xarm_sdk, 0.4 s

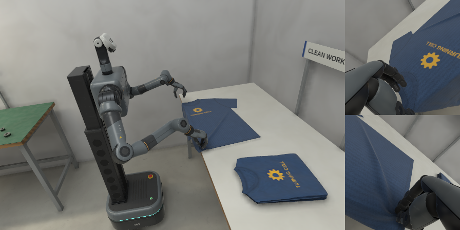R 546 -252 834, 8 1 -100, 100 2 8, 0, tips 15 38 123, 24 50 125, 6 51 124, -13 48 121. L 509 333 902, 0 0 -100, -100 -1 0, 46, tips 17 -15 124, 26 -78 125, 6 -78 125, -15 -78 121. Base. Camera 338 -1242 1655, 5 86 -51, 99 -12 -11
right.set_servo_cartesian([546.3, -252.5, 834.1, 175.2, -0.4, 91.0])
right.set_gripper_position(0)
right.move_thumb(15.1, 38.3, 123.1)
right.move_index(23.7, 49.7, 124.6)
right.move_middle(5.6, 51.1, 124.4)
right.move_ring(-12.6, 47.6, 120.6)
left.set_servo_cartesian([509.1, 332.8, 902.1, -180.0, 0.0, -89.4])
left.set_gripper_position(409)
left.move_thumb(17.0, -15.3, 123.9)
left.move_index(26.4, -77.7, 124.7)
left.move_middle(5.6, -78.2, 125.0)
left.move_ring(-15.4, -78.2, 121.0)
base.move(0.0, 0.0, 0.0)

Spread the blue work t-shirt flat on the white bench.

right.set_servo_cartesian([548.1, -252.0, 830.5, 175.2, -0.4, 91.0])
right.move_thumb(21.4, 72.4, 104.9)
right.move_index(21.7, 28.9, 113.8)
right.move_middle(5.6, 41.6, 118.6)
right.move_ring(-12.6, 47.8, 120.9)
left.set_servo_cartesian([509.0, 332.8, 902.2, -180.0, 0.0, -89.4])
left.move_thumb(16.7, -14.9, 124.0)
left.move_index(26.6, -78.0, 124.7)
left.move_middle(5.6, -78.7, 124.7)
left.move_ring(-15.1, -78.5, 120.8)
base.move(-0.1, 0.0, 0.0)
